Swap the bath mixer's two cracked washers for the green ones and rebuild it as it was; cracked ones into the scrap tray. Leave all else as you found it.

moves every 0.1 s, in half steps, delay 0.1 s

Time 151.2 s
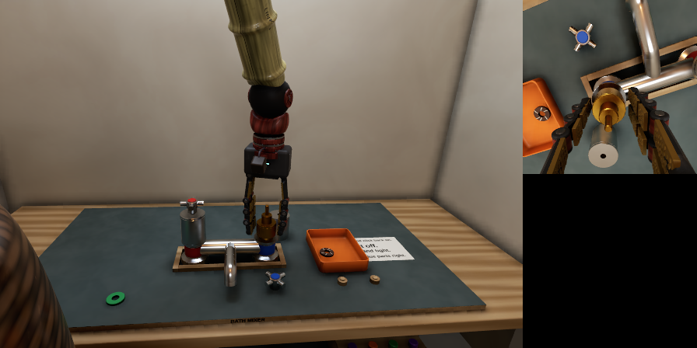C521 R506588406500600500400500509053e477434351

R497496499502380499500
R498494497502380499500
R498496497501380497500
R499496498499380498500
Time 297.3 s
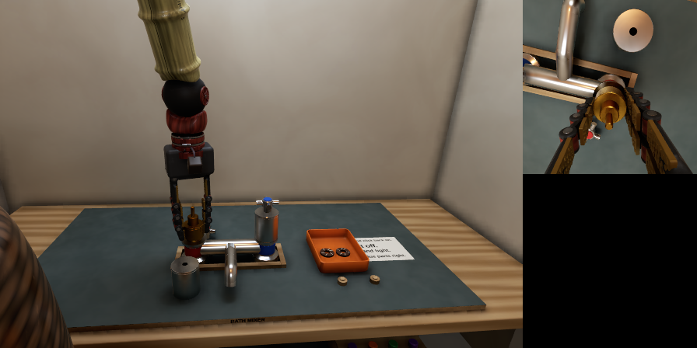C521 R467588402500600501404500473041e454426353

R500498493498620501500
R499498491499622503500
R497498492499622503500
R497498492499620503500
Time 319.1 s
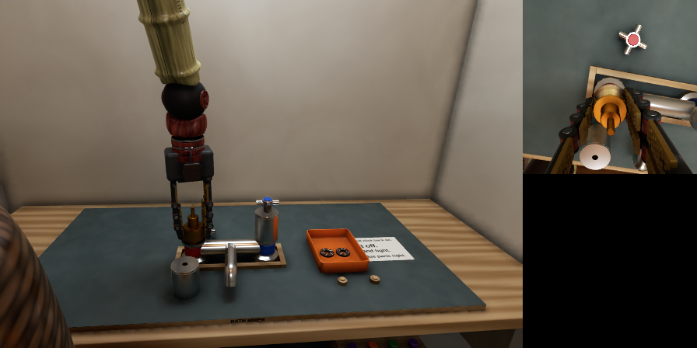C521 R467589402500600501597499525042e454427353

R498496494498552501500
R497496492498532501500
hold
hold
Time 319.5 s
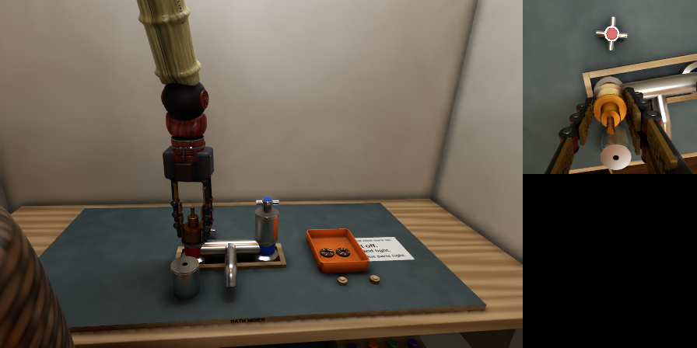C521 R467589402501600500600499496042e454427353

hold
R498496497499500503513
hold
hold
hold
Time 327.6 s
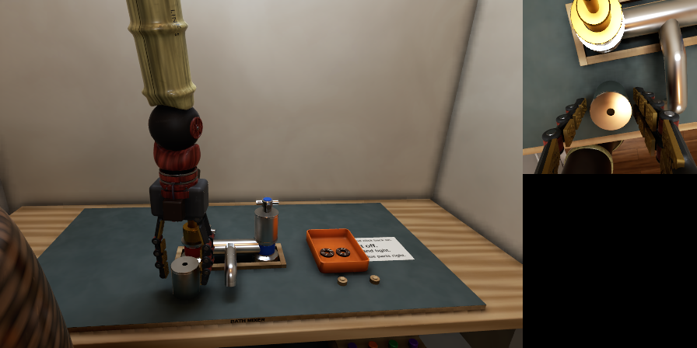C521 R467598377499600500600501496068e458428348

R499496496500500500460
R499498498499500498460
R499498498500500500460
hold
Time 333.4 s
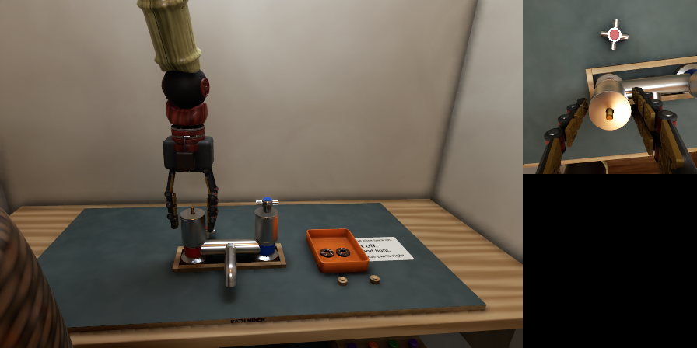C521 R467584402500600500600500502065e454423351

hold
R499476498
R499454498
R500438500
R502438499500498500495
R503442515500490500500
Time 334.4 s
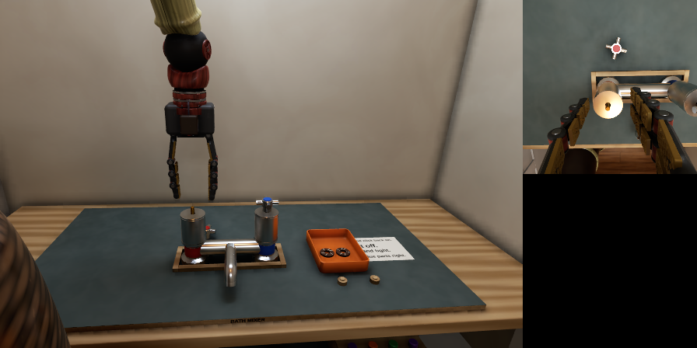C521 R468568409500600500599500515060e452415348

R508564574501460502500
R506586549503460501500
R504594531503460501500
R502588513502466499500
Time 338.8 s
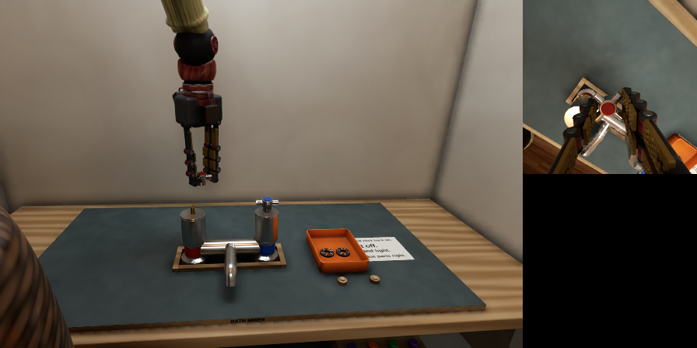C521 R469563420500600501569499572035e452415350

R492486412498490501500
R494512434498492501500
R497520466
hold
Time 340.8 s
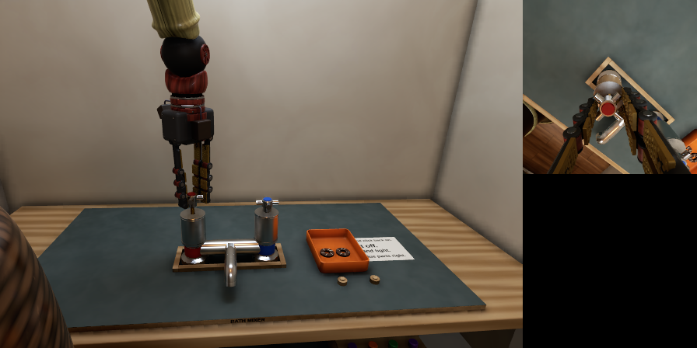C521 R467570402500600500563500577035e452413345

R499516498
R499512496
hold
hold
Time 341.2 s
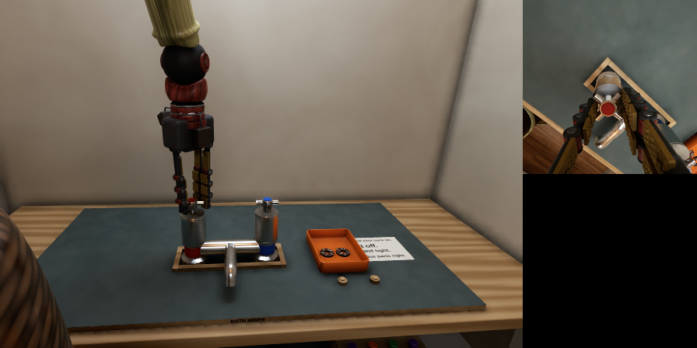C521 R467573402500600500563500577035e453416347

R499506496
R499516496
R499524496
R499532496
R499532496
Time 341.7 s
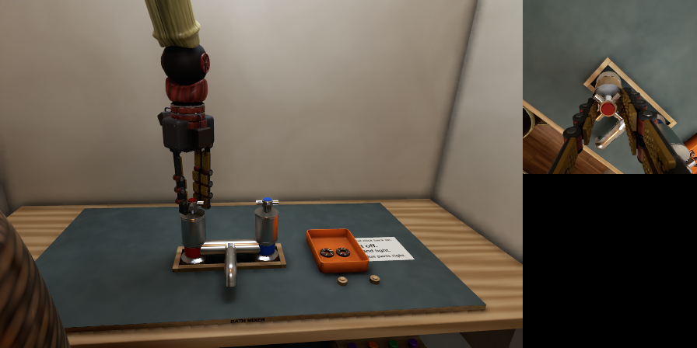C521 R467574402500600500563500577035e453416348

R499530496497500499500
hold
hold
hold
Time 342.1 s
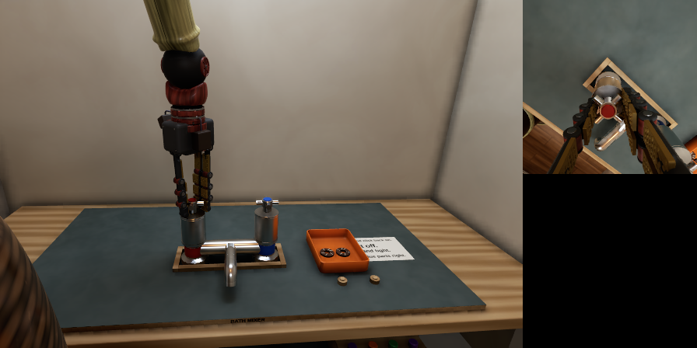C521 R467575403500600500563500578035e453418349

R500510493
R500502493
R500496493
R500492493
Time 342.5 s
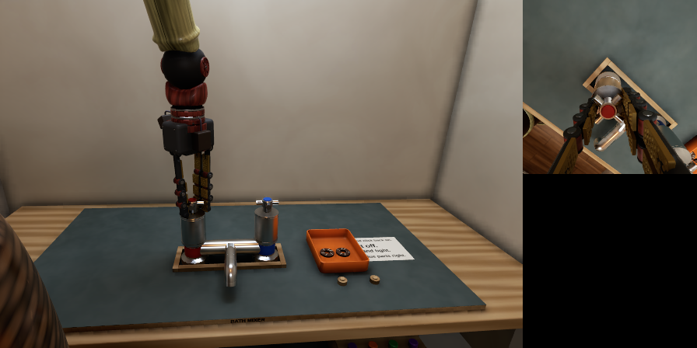C521 R467575403500600500563500578034e453418348

R498490494
hold
R499494496
hold
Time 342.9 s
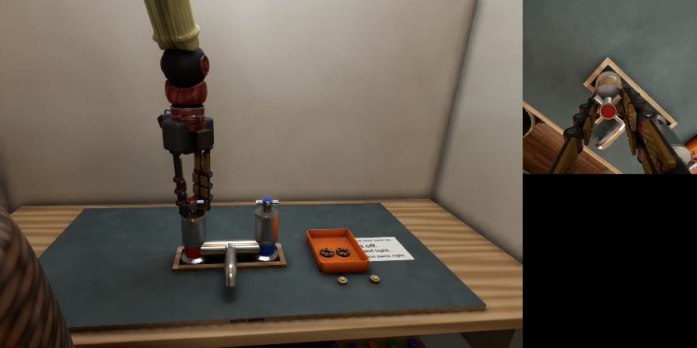C521 R467575402500600500563500578034e453417348

hold
R499500496
R499502496500500500519
hold
hold
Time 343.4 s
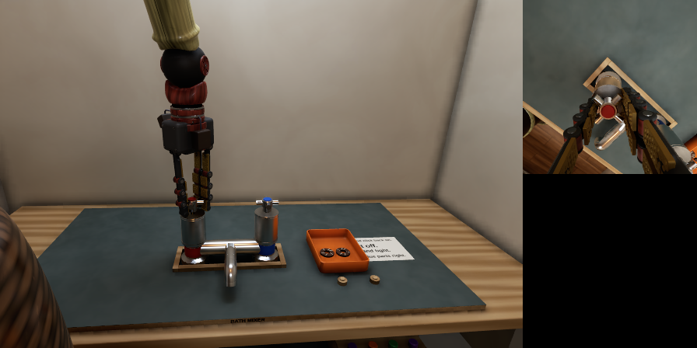C521 R467575402500600500563500578034e453417348

hold
hold
hold
hold
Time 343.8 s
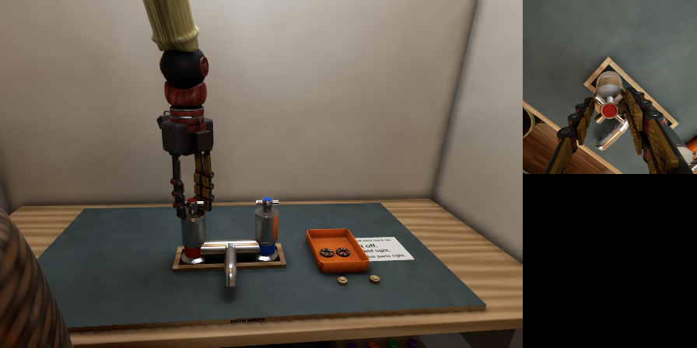C521 R467575402500600500563500578053e453417348

hold
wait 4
R500496500
hold
hold
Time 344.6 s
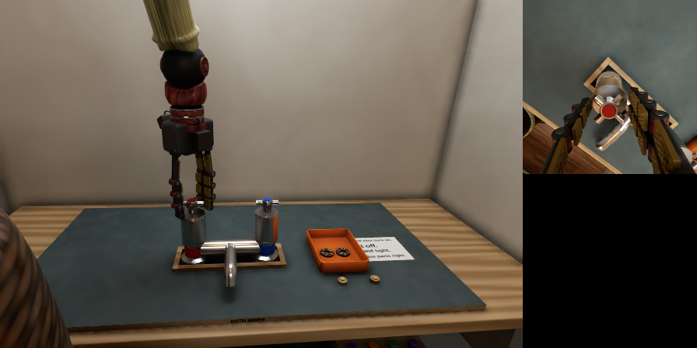C521 R467575402500600500563500578054e453417348

hold
R501480497
R501462497
R502450499
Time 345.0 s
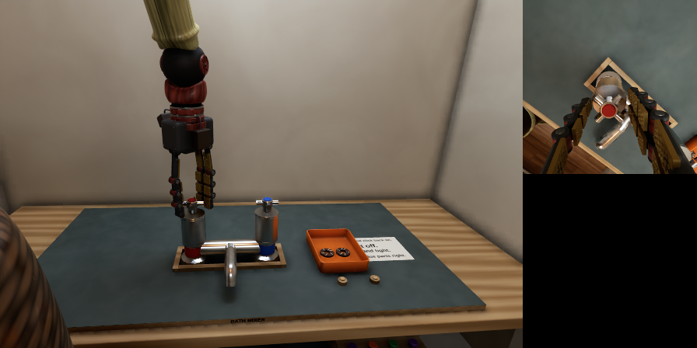C521 R467573402500600500563500578054e453416348

R499456496
R500470500
hold
hold
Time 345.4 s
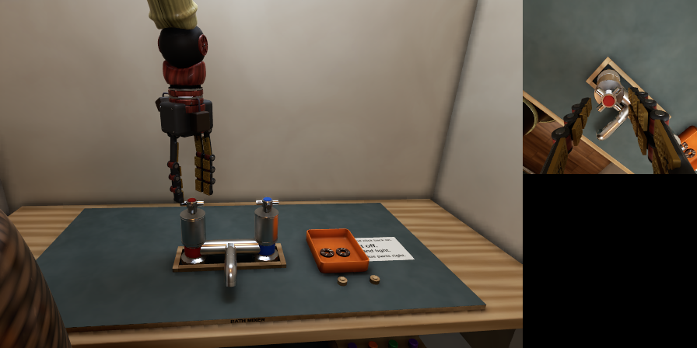C521 R467566402500600500563500578054e452411344

R501498497500500500460
R501496497500500500460
R499496496500500500460
hold
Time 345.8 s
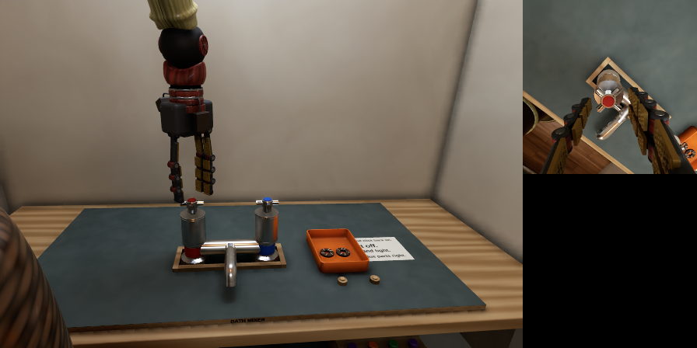C521 R467566403500600500563500578054e452411344

hold
R501498497501500502460
R502498499501500502460
R501496497500500500500
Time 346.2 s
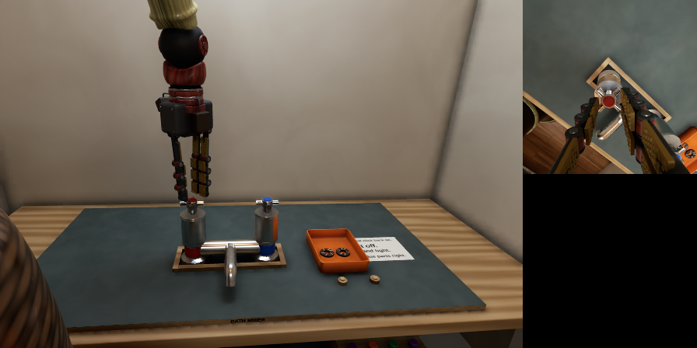C521 R467566402500600500563500577027e452411344

R501496497
hold
hold
hold
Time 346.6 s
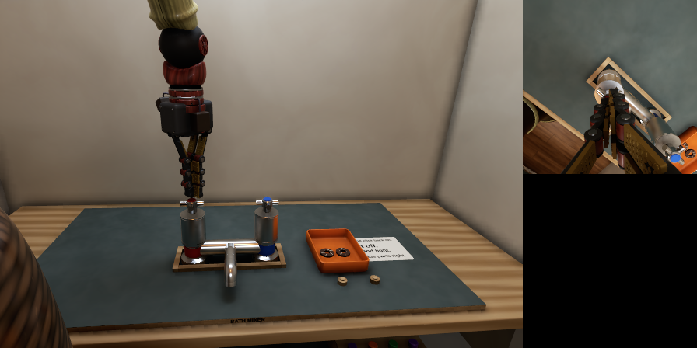C521 R467566402500600500563500578000e452411344

hold
hold
R499504496
R500510493
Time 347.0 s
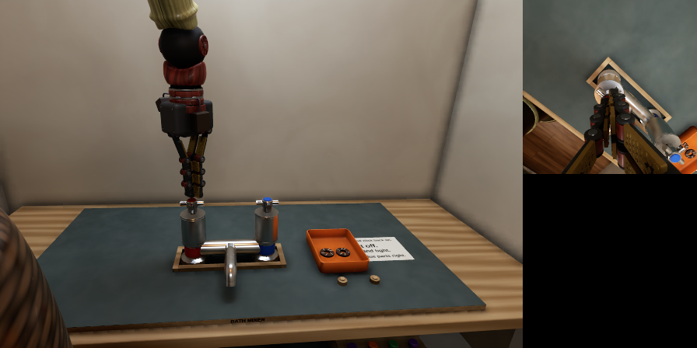C521 R467566402500600500563500578000e452411344

R500518493
R501520497
R501526497
R501536497
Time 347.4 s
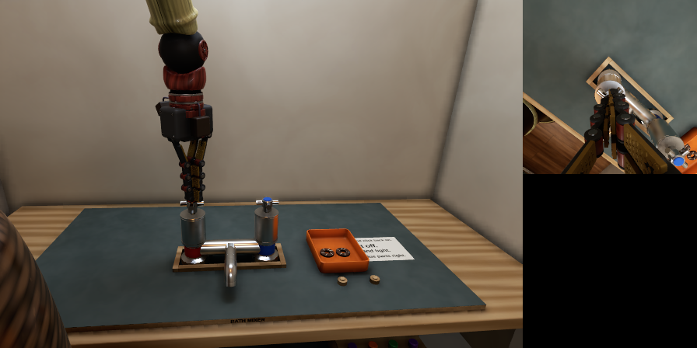C521 R467568402500600500563500578000e452413345

R499538496
hold
hold
R499520496
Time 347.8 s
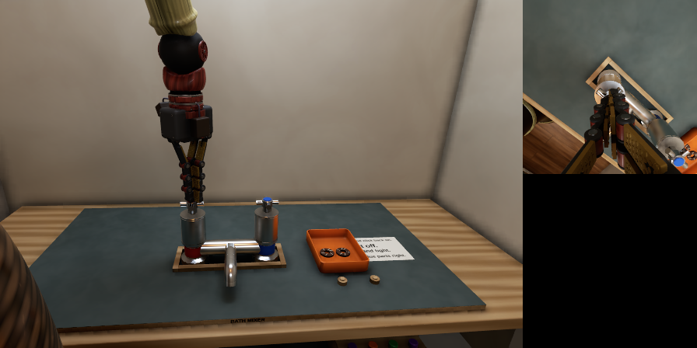C521 R467569402500600500563500578000e452414346

R499506496
R499494496
R499482496500500500534
R498480494
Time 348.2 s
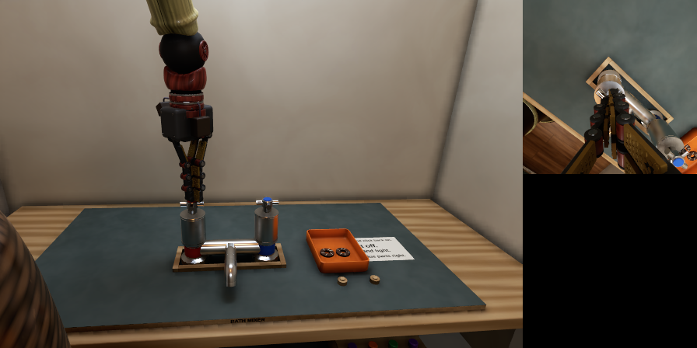C521 R467568402500600499563500578000e452413345

hold
hold
hold
hold
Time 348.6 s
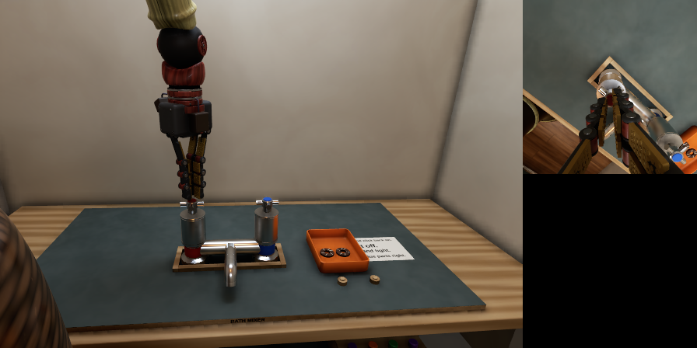C521 R467566401500600500563500578012e451411344

hold
R502498499
hold
hold
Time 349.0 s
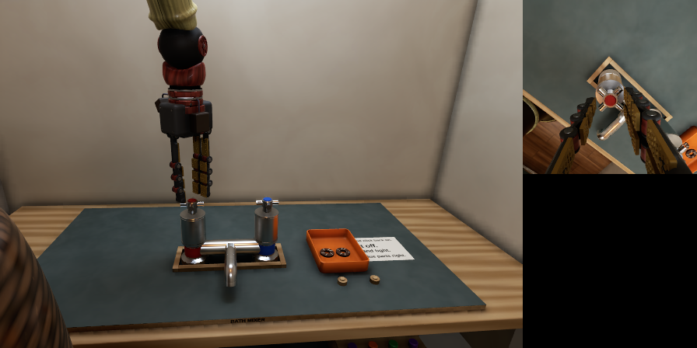C521 R467567402500600500563500578040e451411344

hold
hold
R501496497500500500516
hold
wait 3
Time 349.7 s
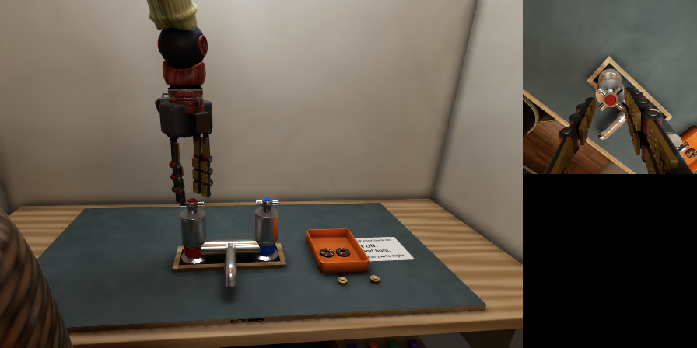C521 R467566402500600500563500578045e452411344

hold
R502506499
R503518501
R503530501
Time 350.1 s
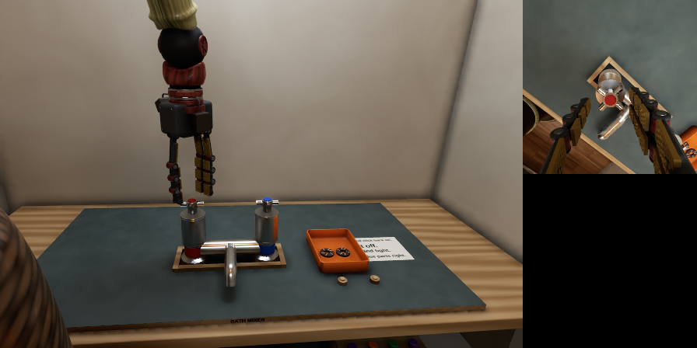C521 R467567402500600500563500578056e452411344

R500532500
R500524500
R501510497
hold
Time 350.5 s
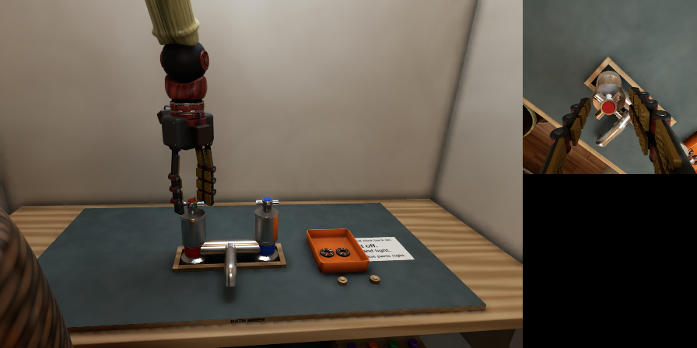C521 R467573402500600499563500578056e452416347

hold
R501496497501500502460
R499498498501500502460
R500498500500500500460
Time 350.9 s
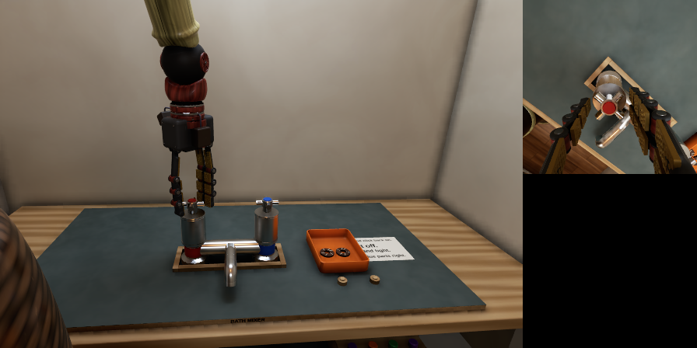C521 R467573402500600500563500578056e453416347

hold
R501496497500500500460
R499496496500500500460
R501496497500500500460
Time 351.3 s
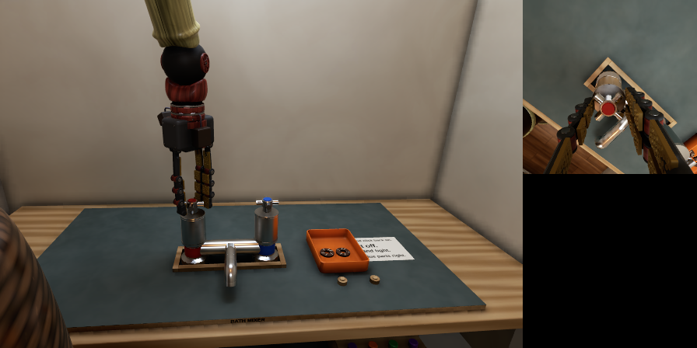C521 R467574402500600500563500578041e453416347

hold
hold
hold
hold
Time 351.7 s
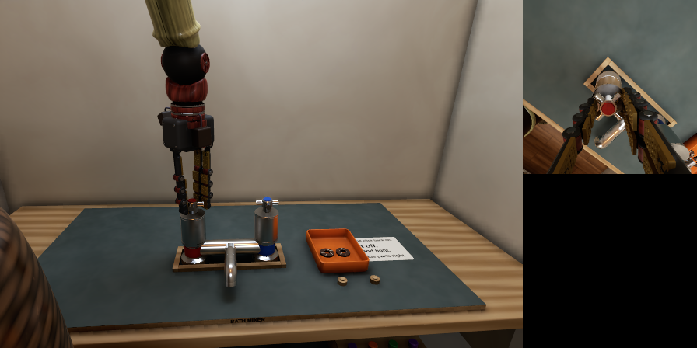C521 R467573402500600500563500578035e453416347

hold
hold
hold
R499494496
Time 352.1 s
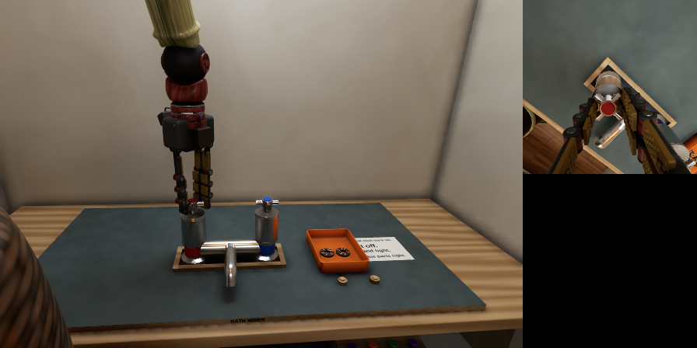C521 R467573402500600500563500578035e453416347

R499492496
hold
hold
R499492496500500500519
hold
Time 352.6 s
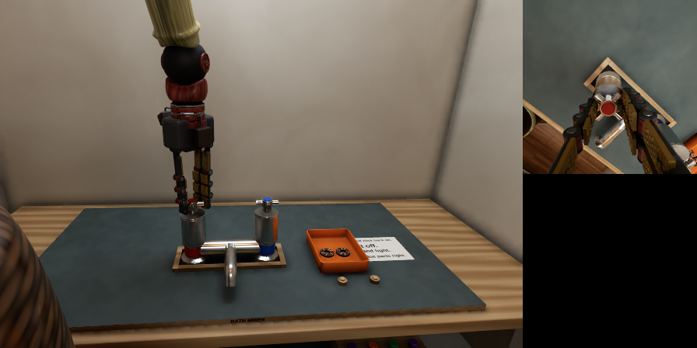C521 R467573402500600500563500578035e453416347

hold
hold
hold
hold
